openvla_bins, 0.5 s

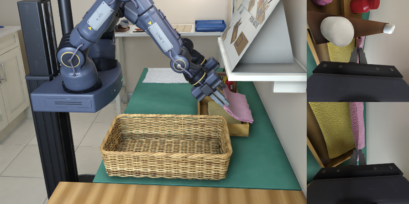R 258 5 1253, 72 66 19, 68 -64 -36, 5. L 282 -65 1420, 72 66 19, 68 -64 -36, 5. Base. Camera 611, -4 -92 -39

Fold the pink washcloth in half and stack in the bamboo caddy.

105 154 142 130 121 145 16 104 154 142 131 120 147 16 128 128 128
